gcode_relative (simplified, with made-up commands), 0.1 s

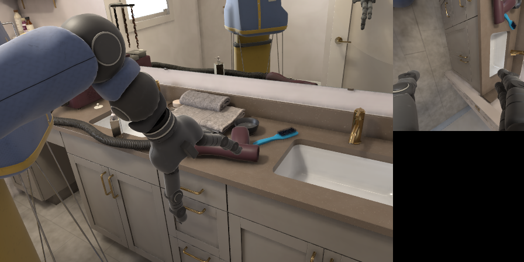R 621 -493 319, 42 27 -87, 74 46 50, 152, tips 0 -92 177, 15 90 178, -15 90 178. Camera 532 -1029 709, 13 88 -45, 98 -19 -9

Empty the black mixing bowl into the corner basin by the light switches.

G91 G1 X4.0 Y8.8 Z0.2 A3.0 B0.6 C-2.3 S152.3
